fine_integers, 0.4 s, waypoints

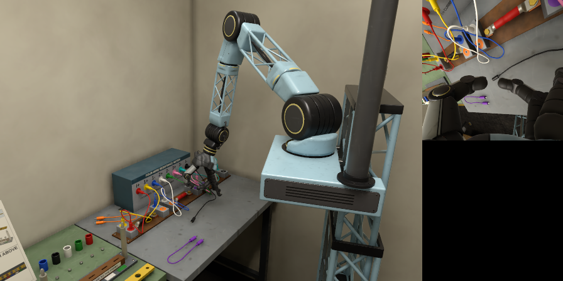R 534 -275 127, 30 27 -92, -67 -63 -40, 19, tips 0 -22 157, 30 125 157, 0 20 160, -30 122 159. Base. Camera 78 1042 832, 26 -91 -32, -96 -28 1
53380,-27499,12729,-25285,10938,-2371,1931,0,-2219,15747,3034,12466,15677,0,2042,15983,-3034,12211,15935,0,0,0

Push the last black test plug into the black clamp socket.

52384,-24639,10049,-23470,17171,496,1913,0,-2252,15763,3034,12437,15720,0,2085,15983,-3034,12578,15577,0,0,2
